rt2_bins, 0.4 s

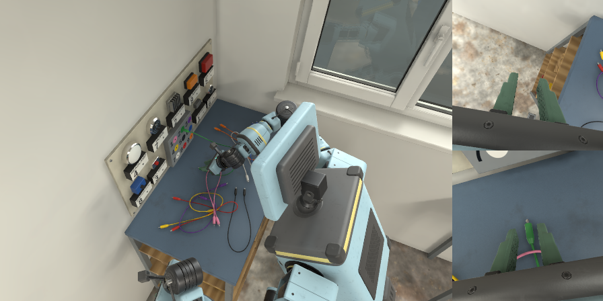R 629 -193 46, 71 -1 -70, -1 -100 0, 28. L 450 416 294, 41 9 -91, 18 -98 -1, 28. Base. Camera 177 586 1279, 25 -57 -78, -91 -42 1

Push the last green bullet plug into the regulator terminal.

0 135 127 109 129 127 128 191 128 128 128 128 128 128 190 128 128 128
